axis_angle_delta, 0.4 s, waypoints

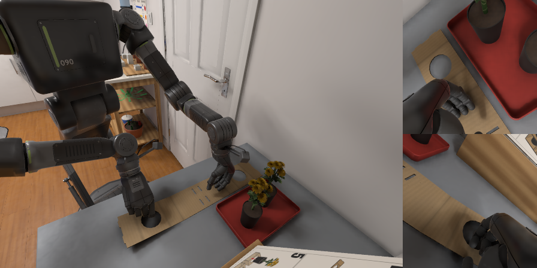R 446 -61 786, 0 0 -100, 96 -27 0, 7, tips 17 31 107, 18 62 108, 6 44 67, -10 41 60, -21 40 54. L 555 147 809, -10 -53 -84, -24 -81 54, 36, tips 15 -21 124, 21 -72 125, 4 -72 125, -12 -73 122, -28 -75 109. Base. Camera 775 -229 1339, -51 64 -58, 75 66 6

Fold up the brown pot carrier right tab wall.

right position: 0.3 0.5 2.3; rotation: -0.97 0.24 0.05 7.1; gripper: 0.0; thumb: 0.1 1.1 -0.5; index: 0.2 -1.2 -0.6; middle: 0.0 0.1 -0.3; ring: 0.0 0.1 -0.3; little: 0.0 0.1 -0.2
left position: -0.2 -0.1 -0.7; rotation: -0.79 0.57 -0.21 0.5; gripper: 4.5; thumb: 0.0 0.0 0.0; index: 0.1 -0.7 0.1; middle: -0.1 -1.0 0.3; ring: 0.0 0.0 0.0; little: 0.0 0.0 0.0
base: 0.0 0.0 0.0
